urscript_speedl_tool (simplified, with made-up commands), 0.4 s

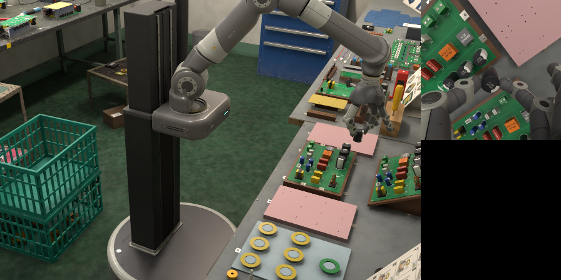R 541 750 1435, 1 100 0, 92 -1 40, 25, tips 0 -26 175, 30 96 176, 0 22 178, -30 107 171. Base. Camera 881, 2 49 87, 100 -3 0

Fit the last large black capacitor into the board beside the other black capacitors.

speedl(in_tool([-0.063, -0.103, -0.004, 0.01, -0.02, 1.28]), a=5)
rq_move(237)
set_thumb([0.000, 0.000, 0.000])
set_index([0.000, 0.000, 0.000])
set_middle([0.000, 0.000, 0.000])
set_ring([0.000, 0.000, 0.000])
set_base([0.000, 0.000, 0.000])
